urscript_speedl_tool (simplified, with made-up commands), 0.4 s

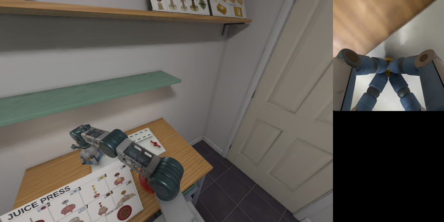R -483 736 490, 0 100 0, 76 0 64, 11, tips 0 -16 153, 15 0 154, 0 15 154, -15 0 154. Base. Camera 780, 0 55 83, 100 0 0

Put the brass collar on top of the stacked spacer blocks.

speedl(in_tool([-0.129, 0.116, -0.111, 0.02, -0.02, 0.04]), a=5)
rq_move(255)
set_thumb([0.000, 0.000, 0.000])
set_index([0.000, 0.000, 0.000])
set_middle([0.000, 0.000, 0.000])
set_ring([0.003, 0.000, -0.003])
set_base([0.000, 0.000, 0.000])
